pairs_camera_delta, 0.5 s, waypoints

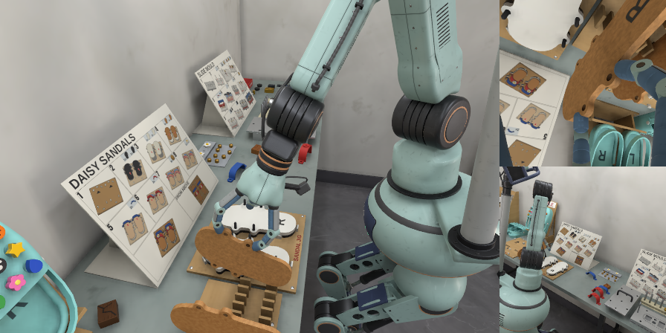R -15 124 606, -36 83 43, -18 39 -90, 104, tips 0 -92 143, 36 22 147, -40 20 147. Base. Camera 587, -1 -84 -54

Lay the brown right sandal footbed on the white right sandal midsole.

position x=+70 y=-98 z=+139 rotation rx=+7.6 ry=+6.2 rz=-9.4 grip=-14 index index_x=-11 index_y=-1 index_z=-1 middle middle_x=+9 middle_y=-1 middle_z=-1 | base forward=+0 left=+0 turn_left=+0.0
